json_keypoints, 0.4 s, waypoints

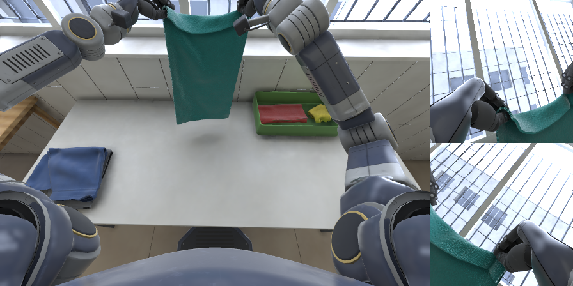R 659 -75 1311, 75 24 -62, 59 19 79, 0, tips 12 46 122, 21 48 125, 2 51 127, -13 47 121, -27 49 109. L 657 128 1311, 59 -65 -48, -61 4 -79, 0, tips 15 -36 125, 21 -49 125, 2 -48 126, -13 -47 122, -27 -49 109. Base. Head 0 58. Camera 104 1 1487, 53 0 -85, 0 -100 0
{"right": {"points": [569.4, -104.4, 1384.9, 653.5, -77.1, 1303.1, 665.2, -73.4, 1318.9], "thumb": [12.4, 45.6, 122.1], "index": [21.1, 47.8, 124.7], "middle": [1.5, 50.9, 126.7], "ring": [-12.9, 47.1, 121.2], "little": [-27.2, 48.6, 109.4]}, "left": {"points": [585.9, 205.9, 1369.5, 650.4, 128.6, 1303.4, 662.6, 127.9, 1319.2], "thumb": [15.5, -36.2, 124.9], "index": [21.0, -48.9, 125.2], "middle": [1.9, -48.0, 126.2], "ring": [-12.7, -47.2, 121.8], "little": [-27.2, -49.2, 108.7]}, "base": [0.0, 0.0, 0.000], "head": [0.000, 1.011]}

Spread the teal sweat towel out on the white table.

{"right": {"points": [569.4, -104.5, 1385.0, 653.4, -77.2, 1303.2, 665.2, -73.5, 1319.0], "thumb": [19.2, 70.7, 108.8], "index": [18.9, 30.3, 115.7], "middle": [4.5, 40.6, 120.2], "ring": [-12.9, 46.9, 121.1]}, "left": {"points": [585.9, 205.9, 1369.6, 650.3, 128.6, 1303.5, 662.6, 127.9, 1319.3], "thumb": [19.4, -70.8, 108.4], "index": [18.9, -30.4, 116.5], "middle": [5.2, -37.4, 120.4], "little": [-27.1, -49.2, 108.7]}, "base": [0.0, -0.2, 0.000]}
